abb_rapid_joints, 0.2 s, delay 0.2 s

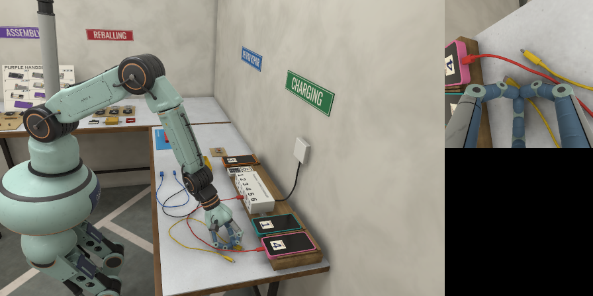R joints 26 49 102 36 -13 162, 525 -327 6, 42 -40 -82, -59 57 -58, 3, tips 0 -8 132, 9 4 133, -9 5 133. Torso joints 285. Base. Camera 303 -957 708, 22 86 -46, 97 -23 5
MoveAbsJ [26.4,48.5,101.9,35.7,-13.1,161.6], vmax, fine, tool0;
g_MoveTo 3.1;
Set_thumb [0.0,-8.4,132.4];
Set_index [8.6,4.4,133.3];
Set_middle [-9.4,4.8,133.3];
Set_torso [284.7];
Set_base [0.0,0.0,0.0];

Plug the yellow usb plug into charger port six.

MoveAbsJ [26.4,48.2,102.1,36.1,-13.0,161.2], vmax, fine, tool0;
g_MoveTo 0.0;
Set_thumb [0.0,-5.8,130.6];
Set_index [4.0,2.5,129.0];
Set_middle [-4.5,2.9,128.9];
Set_base [0.3,0.0,0.0];
